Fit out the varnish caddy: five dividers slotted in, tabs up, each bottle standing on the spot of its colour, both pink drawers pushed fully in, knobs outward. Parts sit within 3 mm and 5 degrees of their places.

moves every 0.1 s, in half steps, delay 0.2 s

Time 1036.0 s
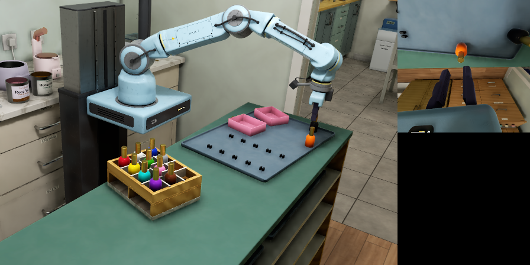C524 R610634595500600501536500593026e540565633

hold
hold
hold
R502510499
R503520501
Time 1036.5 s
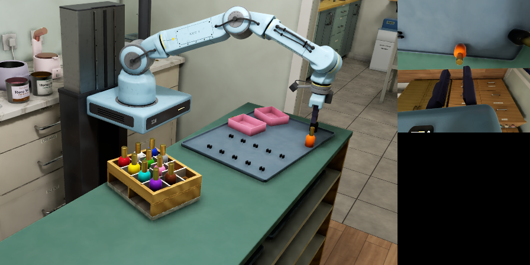C524 R610635595500600501536499593026e540565633

R500526500
R500524500
R499530498
R499536498
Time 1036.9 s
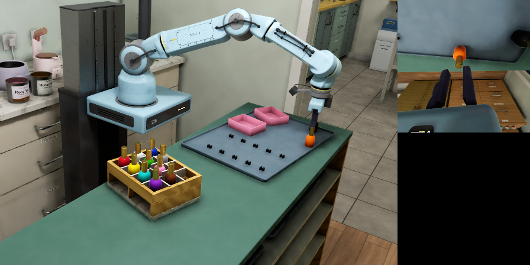C524 R610639595500600501536499593026e541567632

R499530498
R500520500
R500510500
hold
